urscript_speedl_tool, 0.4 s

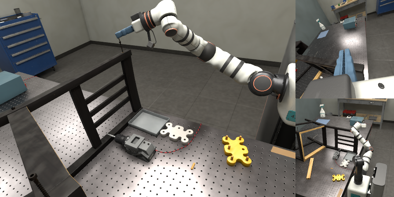R -137 222 797, -92 35 18, 22 7 97, 3. Camera 627, -5 56 82, 100 10 0

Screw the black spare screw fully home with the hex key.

speedl(in_tool([0.005, 0.015, 0.004, 0.98, 0.06, -0.21]), a=5)
rq_move(254)
